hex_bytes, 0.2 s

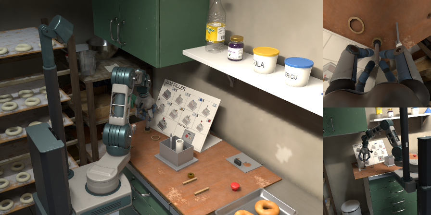R -85 1004 1967, 8 96 26, -48 -19 85, 28, tips 0 -26 156, 21 0 154, 0 21 154, -23 0 154. Base. Camera 1117, 0 43 90, 100 0 0

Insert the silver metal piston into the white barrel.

8037FE80A800800800BCD800800800800800800800800800800800800800800800
